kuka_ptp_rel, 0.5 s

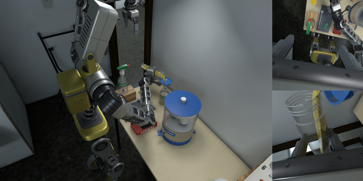R joints 38 6 -64 88 -16 -35 142, 541 138 257, 79 58 -21, -16 -14 -98, 48. L joints 156 30 -121 84 -37 105 -134, 367 168 618, 0 0 -100, 0 -100 0, 110. Torso joints 483. Base. Camera -144 -829 1151, 35 65 -68, 87 -48 -1

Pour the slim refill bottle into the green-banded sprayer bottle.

R: PTP_REL {A1 -0.66, A2 0.01, A3 0.84, A4 0.31, A5 -0.09, A6 0.79, A7 0.66}
R: GRIP(37.9)
